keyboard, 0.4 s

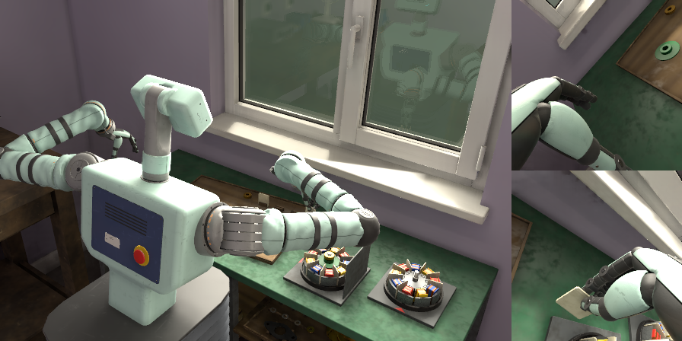R 181 869 1330, 0 100 1, 85 -1 52, 0, tips 13 34 104, 21 44 106, 5 45 105. L -430 813 1550, 0 100 0, -58 0 -82, 81, tips 13 10 103, 18 -89 104, 3 -90 105. Base. Camera 1782, 1 49 87, 100 -1 0

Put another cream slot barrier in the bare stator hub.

R> d63 r19 s65 e12
